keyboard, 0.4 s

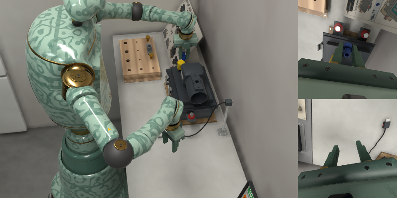R 75 1216 928, 1 100 -1, -61 1 79, 46. L 164 1214 1478, -1 100 0, 99 1 13, 23. Base. Camera 1397, -1 72 70, 100 1 0

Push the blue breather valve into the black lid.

L> d46 r13 s45 x23
